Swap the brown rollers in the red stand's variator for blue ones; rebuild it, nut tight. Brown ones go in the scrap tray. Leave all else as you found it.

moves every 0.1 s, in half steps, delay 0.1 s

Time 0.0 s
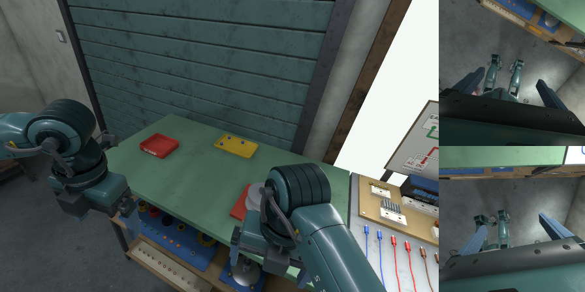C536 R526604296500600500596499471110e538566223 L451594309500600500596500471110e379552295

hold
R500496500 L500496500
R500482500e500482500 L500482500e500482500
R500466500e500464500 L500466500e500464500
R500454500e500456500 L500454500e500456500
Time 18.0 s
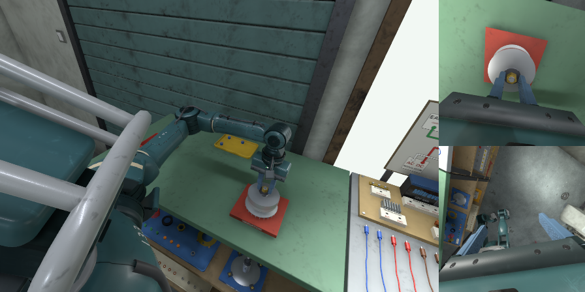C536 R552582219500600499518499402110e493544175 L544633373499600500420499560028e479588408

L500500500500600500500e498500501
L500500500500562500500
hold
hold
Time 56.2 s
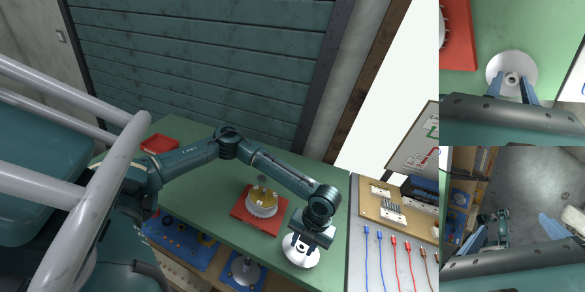C536 R552582219500600499518499402110e493544175 L568654333499600500579500439036e510590381

L498490501
L500476500
L500456500500498500491
L497434503500492500500
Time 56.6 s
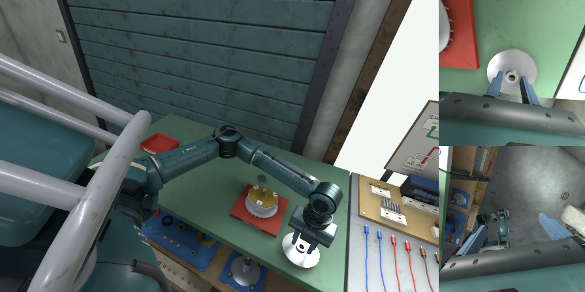C536 R552582219500600499518499402110e493544175 L568651333499600500580500439032e510590381

L493418511500486500500e489458505
L489412518500484500500e484454509
L480416531500484500500e475460520
L472426546501486502500e466468531
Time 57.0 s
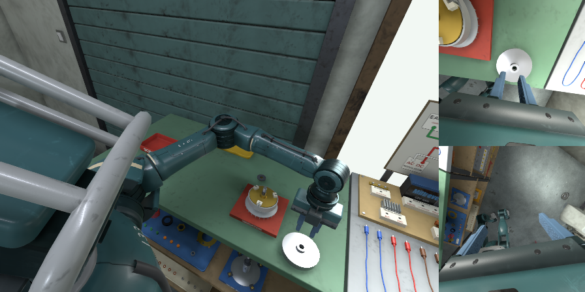C536 R552582219500600499518499402110e493544175 L566633336500600500585500448027e508582382

L462450562501486502500e458480542
L455478572500484500500e444496557
L449496580500484500500e437506561
L450500582501484502500e437508554
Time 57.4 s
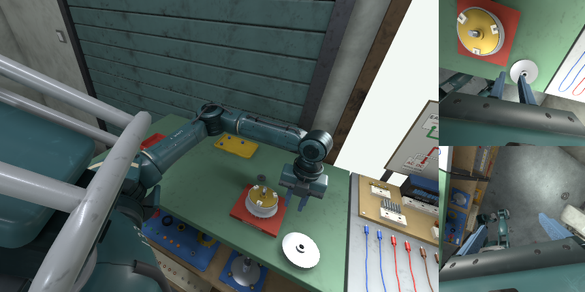C536 R552582219500600499518499402110e493544175 L558624351500600500591500458027e498577392

L451500580501484502500e435508549
L452500577500486500500
L459506565500488500500
L472516546501490502500
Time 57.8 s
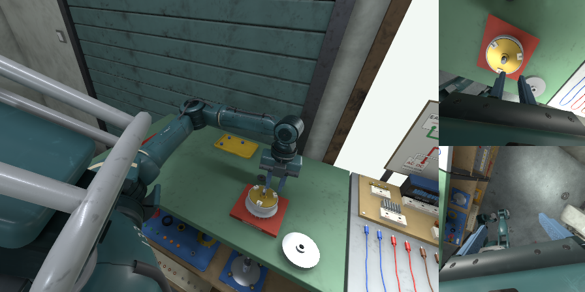C536 R552582219500600499518499402110e493544175 L548624368500600500595500469027e484579404

L485516525501494502500
L494508508
hold
hold
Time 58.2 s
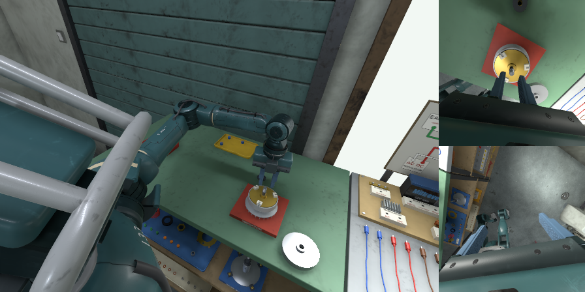C536 R552582219500600499518499402110e493544175 L545627373499600500596501472027e478582407

hold
L489498476500510500500
L476500455500522500500
L477526457500530500500
L483554472500530500500
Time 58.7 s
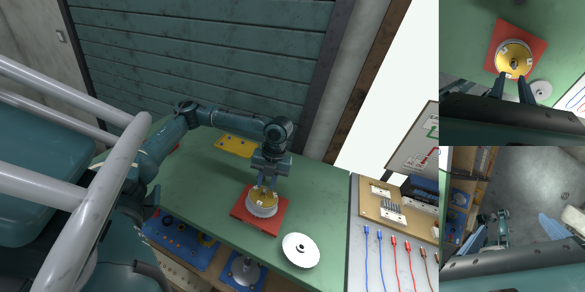C536 R552582219500600499518499402110e493544175 L542626368499600500593501464027e478582407

L492550486500518500500
L496528495
L500512500
hold
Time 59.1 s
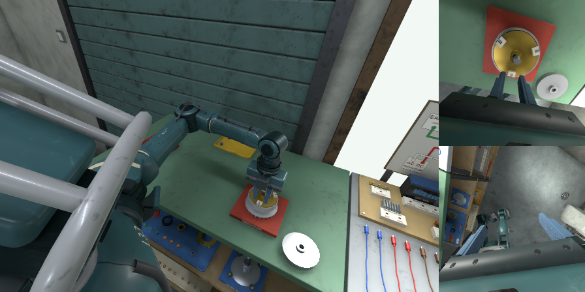C536 R552582219500600499518499402110e493544175 L540635364500600500588501452027e478585408

hold
hold
L499516498e500498500
L499530498501502502473
